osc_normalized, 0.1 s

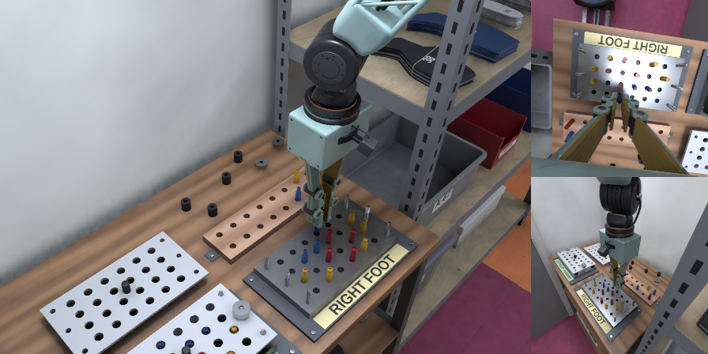R 699 462 935, 0 0 -100, -20 98 0, 10. Base. Camera 153 950 1688, 61 -41 -68, -54 -84 1

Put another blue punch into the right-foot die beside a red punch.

[0.000, 0.000, -0.013, 0.000, 0.000, 0.000, 0.91, 0.000, 0.000, 0.000]
